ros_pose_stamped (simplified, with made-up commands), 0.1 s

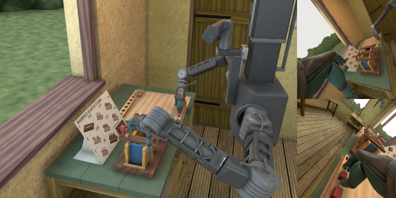R 329 -539 89, 4 -1 -100, 17 99 0, 30, tips 15 24 124, 23 69 125, 6 69 125, -10 40 66. L 470 328 433, 13 -23 -97, -48 84 -26, 96, tips 15 12 123, 21 -106 124, 4 -106 125, -13 -107 122. Base. Camera 339 1294 1104, 10 -88 -46, -99 -12 0
right_pose: {position: {x: 0.3286, y: -0.5389, z: 0.0888}, orientation: {x: 0.084, y: 0.996, z: -0.003, w: 0.022}}
right_gripper: {position: 0.0299}
right_thumb: {thumb_x: 0.0147, thumb_y: 0.0241, thumb_z: 0.1243}
right_index: {index_x: 0.0235, index_y: 0.0688, index_z: 0.1249}
right_middle: {middle_x: 0.0062, middle_y: 0.0693, middle_z: 0.1249}
right_ring: {ring_x: -0.0098, ring_y: 0.0401, ring_z: 0.0656}
left_pose: {position: {x: 0.4696, y: 0.3283, z: 0.4329}, orientation: {x: -0.255, y: 0.958, z: -0.128, w: 0.035}}
left_gripper: {position: 0.0960}
left_thumb: {thumb_x: 0.0151, thumb_y: 0.0120, thumb_z: 0.1231}
left_index: {index_x: 0.0211, index_y: -0.1057, index_z: 0.1242}
left_middle: {middle_x: 0.0040, middle_y: -0.1063, middle_z: 0.1253}
left_ring: {ring_x: -0.0125, ring_y: -0.1068, ring_z: 0.1216}
base: {forward: 0.0000, left: 0.0000, turn_left: 0.000}

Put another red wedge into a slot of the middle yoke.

right_pose: {position: {x: 0.3286, y: -0.5389, z: 0.0748}, orientation: {x: 0.086, y: 0.996, z: -0.003, w: 0.021}}
right_gripper: {position: 0.0304}
right_thumb: {thumb_x: 0.0149, thumb_y: 0.0240, thumb_z: 0.1243}
right_middle: {middle_x: 0.0062, middle_y: 0.0694, middle_z: 0.1248}
right_ring: {ring_x: -0.0098, ring_y: 0.0400, ring_z: 0.0652}
left_pose: {position: {x: 0.4696, y: 0.3284, z: 0.4330}, orientation: {x: -0.255, y: 0.958, z: -0.128, w: 0.035}}
base: {forward: 0.0002, left: 0.0000, turn_left: 0.000}
